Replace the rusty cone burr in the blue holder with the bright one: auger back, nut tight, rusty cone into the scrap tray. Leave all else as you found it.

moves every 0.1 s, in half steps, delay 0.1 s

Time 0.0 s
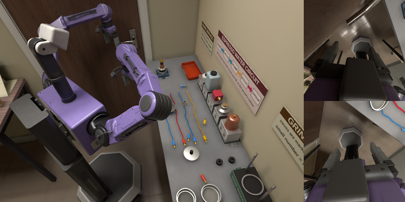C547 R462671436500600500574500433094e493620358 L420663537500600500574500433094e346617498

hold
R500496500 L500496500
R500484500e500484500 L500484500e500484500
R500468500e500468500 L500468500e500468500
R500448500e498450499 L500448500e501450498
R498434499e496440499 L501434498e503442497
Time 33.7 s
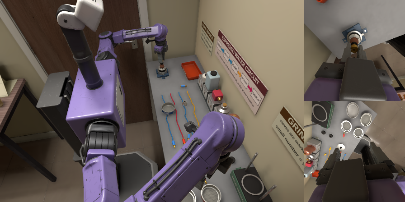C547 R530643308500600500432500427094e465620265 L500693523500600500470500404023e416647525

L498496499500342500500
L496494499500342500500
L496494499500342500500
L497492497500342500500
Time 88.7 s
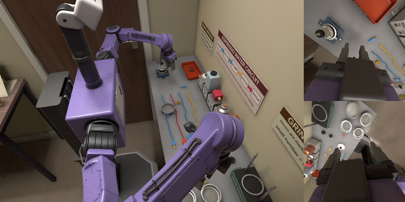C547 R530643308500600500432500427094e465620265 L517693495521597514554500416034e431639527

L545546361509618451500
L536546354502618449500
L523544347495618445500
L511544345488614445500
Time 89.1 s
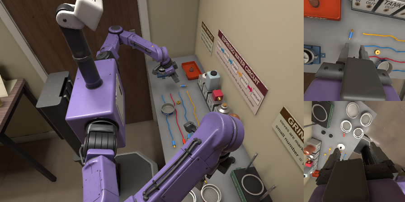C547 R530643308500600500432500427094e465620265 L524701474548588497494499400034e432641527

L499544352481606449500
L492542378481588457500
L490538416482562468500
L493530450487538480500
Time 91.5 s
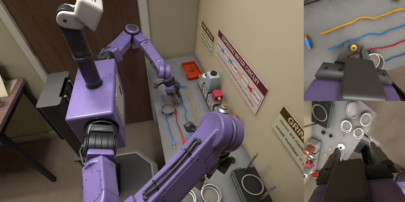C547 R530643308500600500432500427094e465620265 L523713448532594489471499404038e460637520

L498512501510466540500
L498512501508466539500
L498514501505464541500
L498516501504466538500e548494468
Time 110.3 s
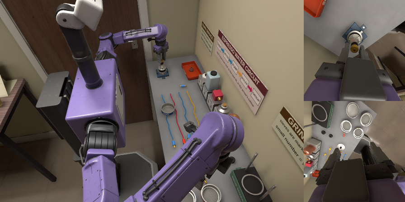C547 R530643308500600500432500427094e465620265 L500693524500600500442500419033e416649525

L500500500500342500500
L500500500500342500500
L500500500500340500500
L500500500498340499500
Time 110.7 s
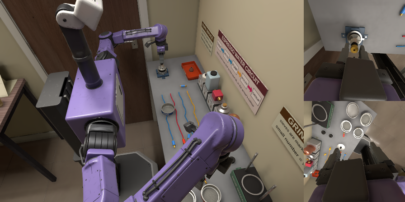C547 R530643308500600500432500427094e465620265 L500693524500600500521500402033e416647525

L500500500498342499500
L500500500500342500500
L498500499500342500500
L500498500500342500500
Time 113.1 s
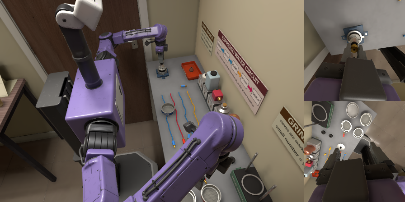C547 R530643308500600500432500427094e465620265 L500693523500600500457500410023e416649525

L502500501500658500500
L502500501500660500500
L502500501500660500500
L502500501500660500500
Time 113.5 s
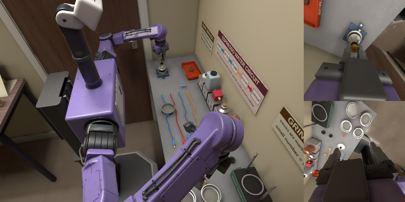C547 R530643308500600500432500427094e465620265 L500694523500600500404500472023e417650525

L502500501500660500500e502514499
L502500501500660500500
L502500501500660500500
L502500501500660500500
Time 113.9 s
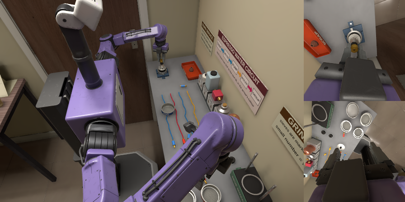C547 R530643308500600500432500427094e465620265 L500694523500600500410500543023e417651525

L500500500500660500500e505520497
L500500500500660500500
L500500500500660500500
L502500501500654500500
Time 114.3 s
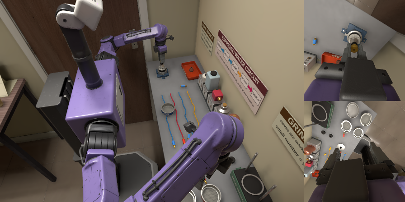C547 R530643308500600500432500427094e465620265 L500694523500600500483500598023e418655524

L502500501501630498500
L502500501501602498500
L502500501501564498500
hold
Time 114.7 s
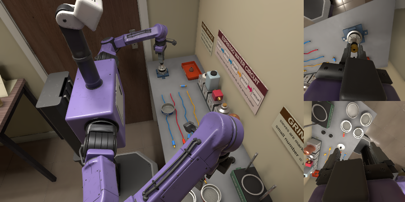C547 R530643308500600500432500427094e465620265 L500694523499600500542500591023e418656524

hold
hold
hold
hold
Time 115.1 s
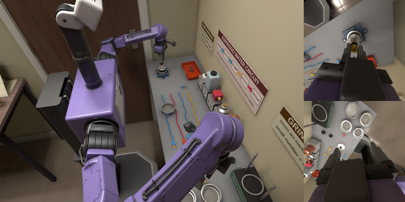C547 R530643308500600500432500427094e465620265 L500694523500600500548500588023e418657524

L500500500500482500510
L500500500500460500500
L500500500500420500500e500498500
L500500500501386498500
L500500500501360498500
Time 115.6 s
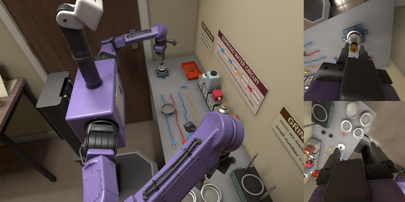C547 R530643308500600500432500427094e465620265 L500694524499600500532501595033e418656524

L500500500500348500500
L500500500500344500500
L500500500500342500500
L500500500500342500500
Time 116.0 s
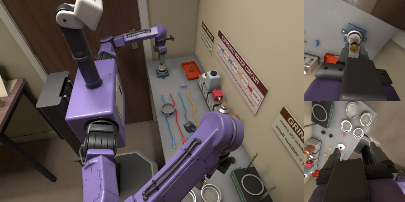C547 R530643308500600500432500427094e465620265 L500694524500600500458500591033e417654524

L500500500500342500500
L501500498500342500500
L500500500500342500500
L500500500500342500500
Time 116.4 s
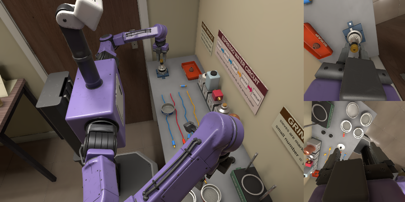C547 R530643308500600500432500427094e465620265 L500694523500600500402500520033e417651525

L500500500500342500500
L500500500500342500500
L500500500498342499500
L500500500498342499500
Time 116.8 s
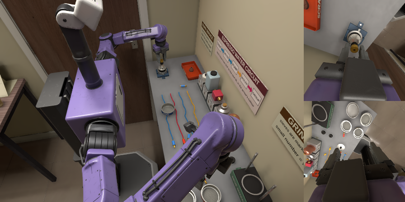C547 R530643308500600500432500427094e465620265 L500694524500600500414500449033e416649525

L500498500498342499500
L500500500500342500500
L500500500500342500500
L500500500500342500500
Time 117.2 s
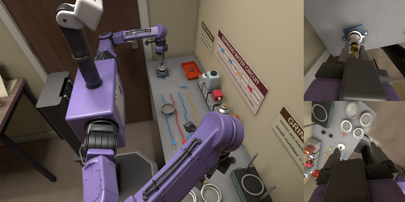C547 R530643308500600500432500427094e465620265 L500694524500600500480500402033e416648525

L500500500498342499500
L500500500498342499500
L500500500500342500500
L500498500500342500500
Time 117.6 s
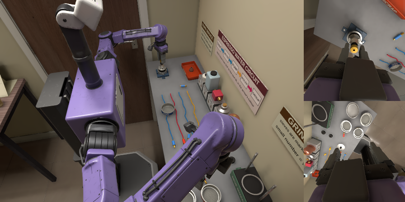C547 R530643308500600500432500427094e465620265 L500694524500600500559500419033e416647525

L500500500500342500500
L501498498500340500500
L500500500500348500500
L500500500500382500500
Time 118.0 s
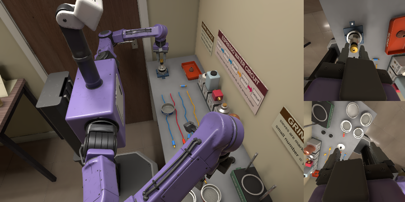C547 R530643308500600500432500427094e465620265 L500694524500600500599500490033e416645525

L500500500500424500467
L500500500500464500500
L500500500500498500500
L502500501501548498500
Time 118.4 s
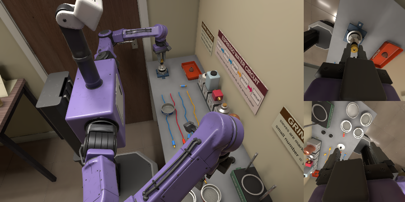C547 R530643308500600500432500427094e465620265 L500694523499600500591500541023e416645525

L502500501501594498500
L502500501500632500500e501514498
L502500501500650500500
L502500501500656500500
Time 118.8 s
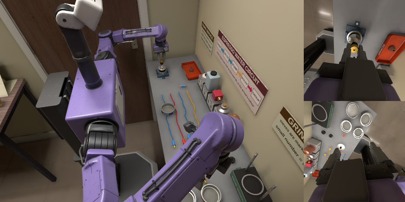C547 R530643308500600500432500427094e465620265 L500694523500600500600500497023e416646525

L502500501500658500500
L502500501500660500500
L502500501500660500500
L502500501500660500500
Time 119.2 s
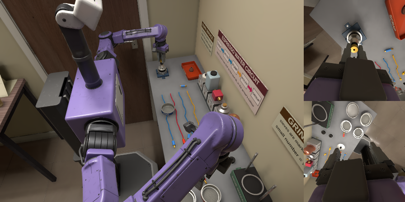C547 R530643308500600500432500427094e465620265 L500694523500600500565500424023e416648525

L502500501500660500500
L502500501500660500500
L502500501500660500500
L502500501500660500500
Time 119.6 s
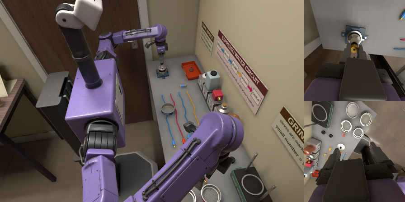C547 R530643308500600500432500427094e465620265 L500694523500600500487500401023e416649525

L502500501500660500500
L502500501500660500500
L502500501500660500500
L502500501500660500500
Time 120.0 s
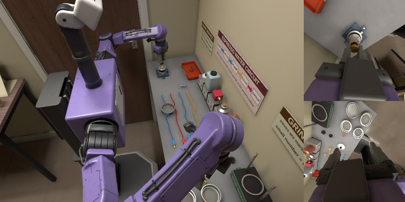C547 R530643308500600500432500427094e465620265 L500694523500600500418500443023e416650525

L502500501500660500500
L502500501500660500500e502516499
L502500501500660500500
L502500501500660500500
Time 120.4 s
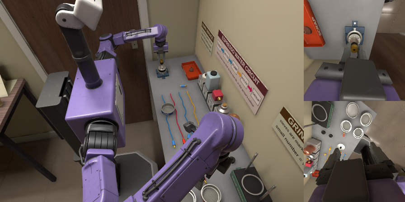C547 R530643308500600500432500427094e465620265 L500694523500600500401500513023e417651525

L502500501500660500500
L502500501500660500500
L500500500500660500500
L500500500501660498500e501520496
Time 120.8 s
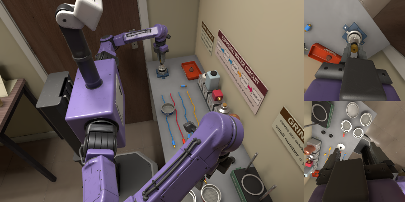C547 R530643308500600500432500427094e465620265 L500694523500600500443500582023e417653524

L500500500501656498500
L502500501501632498500e505524495
L502500501501602498500
L502500501501564498500
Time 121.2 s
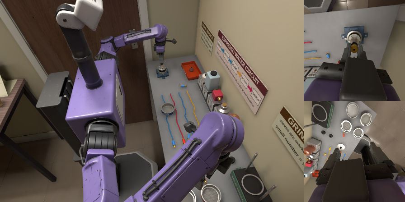C547 R530643308500600500432500427094e465620265 L500694523499600500528500596023e418656524

hold
hold
hold
hold
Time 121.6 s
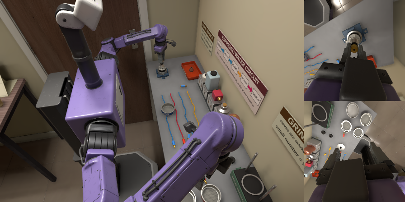C547 R530643308500600500432500427094e465620265 L500694523499600500547500588023e418657524

hold
L500500500500482500510
L500500500500460500500
L500500500500420500500
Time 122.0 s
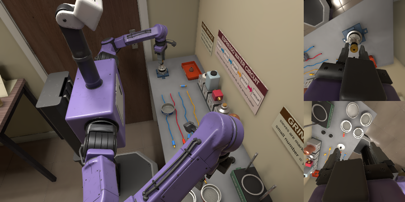C547 R530643308500600500432500427094e465620265 L500694523499600500544500590033e418657524

L500500500501386498500
L500500500501362498500
L500500500500350500500
L500500500500344500500
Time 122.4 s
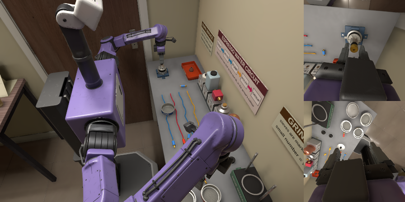C547 R530643308500600500432500427094e465620265 L500694524500600500488500599033e417655524

L501500498500342500500e499488502
L500500500500342500500
L501500498500342500500
L500500500500342500500
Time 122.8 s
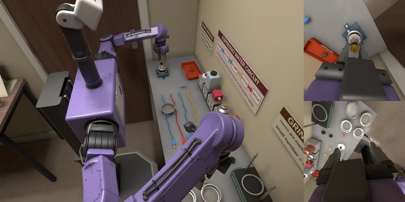C547 R530643308500600500432500427094e465620265 L500694523500600500419500558033e417652524

L500500500500342500500
L500500500500342500500
L500500500500342500500
L500500500500342500500
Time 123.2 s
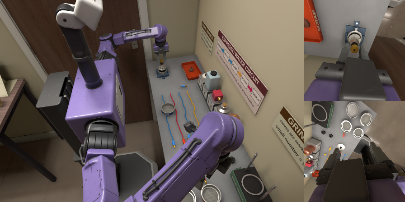C547 R530643308500600500432500427094e465620265 L500694523500600500405500468033e417650525

L500500500500342500500
L500498500500342500500
L500500500500342500500
L500500500498342499500
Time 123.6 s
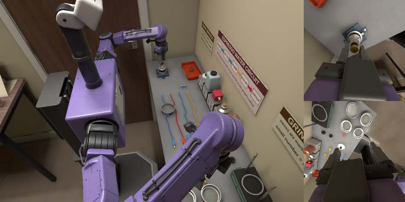C547 R530643308500600500432500427094e465620265 L500694523500600500450500413033e416649525

L500500500498342499500
L500500500498342499500
L500500500500342500500
L500500500500340500500
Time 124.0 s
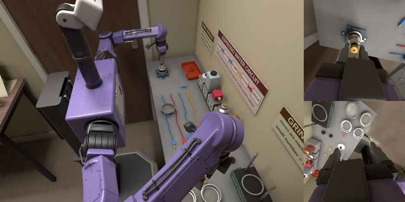C547 R530643308500600500432500427094e465620265 L500694523500600500531500405033e416647525

L500500500500340500500
L500500500500342500500
L500498500500342500500
L500500500500342500500
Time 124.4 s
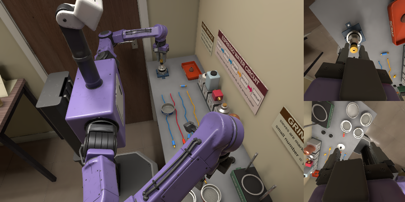C547 R530643308500600500432500427094e465620265 L500694524500600500595500470033e416646525

L500500500500348500500
L500500500500382500500
L500500500500424500467
L500500500500464500500
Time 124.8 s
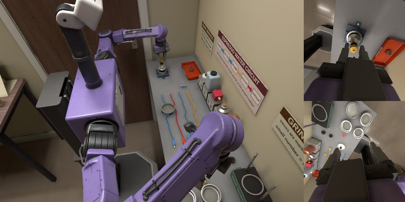C547 R530643308500600500432500427094e465620265 L500694524500600500594500533033e416645525

L500500500500498500500
L502500501501548498500
L502500501501596498500
L502500501500632500500
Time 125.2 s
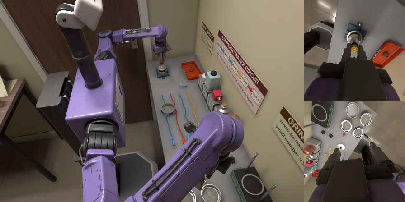C547 R530643308500600500432500427094e465620265 L500694523500600500597500524023e416645525

L502500501500650500500
L502500501500656500500e502514499
L502500501500660500500
L502500501500660500500
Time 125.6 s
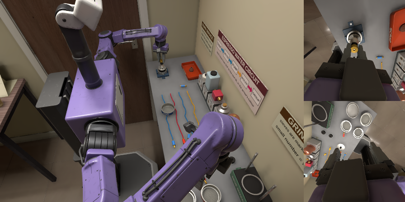C547 R530643308500600500432500427094e465620265 L500694523500600500586500448023e416647525

L502500501500660500500
L502500501500660500500
L502500501500662500500
L502500501500662500500
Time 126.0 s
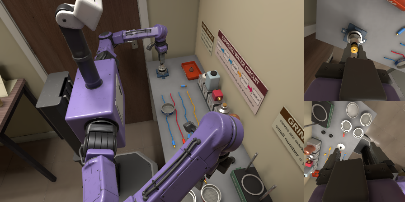C547 R530643308500600500432500427094e465620265 L500694523500600500529500404023e416648525

L502500501500662500500
L502500501500660500500
L502500501500660500500
L502500501500660500500
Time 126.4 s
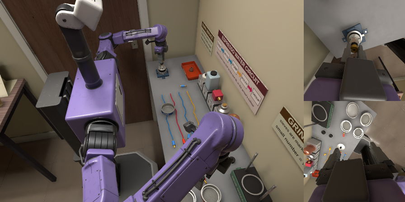C547 R530643308500600500432500427094e465620265 L500694523500600500448500414023e416649525

L502500501500662500500
L502500499500662500500
L502500499500662500500
L502500499500660500500e502516499
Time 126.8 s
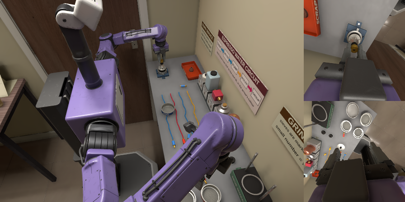C547 R530643308500600500432500427094e465620265 L500694524500600500400500492023e417650525

L502500499500660500500
L502500499500660500500
L500500500500660500500
L500500500500660500500
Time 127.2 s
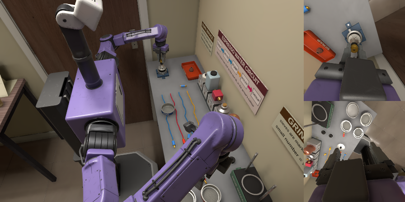C547 R530643308500600500432500427094e465620265 L500694524500600500427500569023e417652525

L500500500500660500500
L500500500500658500500e503520497
L500500500500654500500
L500500500500632500500
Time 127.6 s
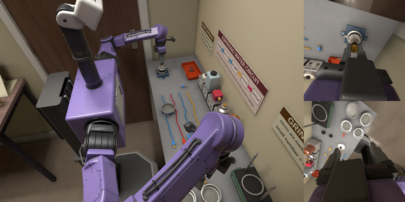C547 R530643308500600500432500427094e465620265 L500694523500600500503500600023e417655524

L500500500500602500500
L502500501500564500500
hold
hold
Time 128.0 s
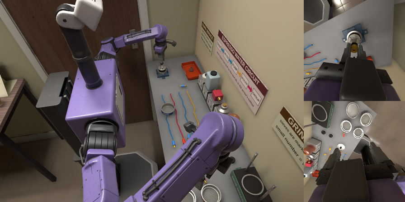C547 R530643308500600500432500427094e465620265 L500694523500600500546500589023e418656524

hold
hold
hold
L500500500500482500510
L500500500500460500500
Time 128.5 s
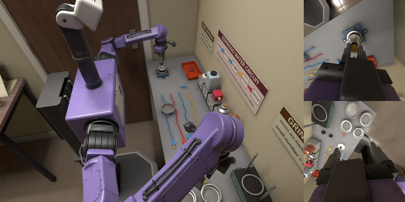C547 R530643308500600500432500427094e465620265 L500694523500600500547500588023e418656524

L500500500500422500500
L500500500500386500500
L500500500500362500500
L500500500500348500500
